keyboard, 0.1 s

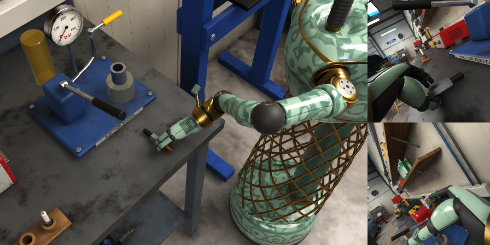R 23 644 973, -25 8 -96, -97 -9 25, 81, tips 13 -10 103, 18 89 104, 3 90 105. L -29 991 635, -51 86 -1, 61 36 70, 32, tips 14 -18 104, 20 -63 105, 5 -63 105. Camera 1011, 2 82 58, 100 -2 0

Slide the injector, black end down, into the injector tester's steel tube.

R> d1 L> f2 x5 thumb 0 -1 0 index 0 2 0 middle 0 2 0
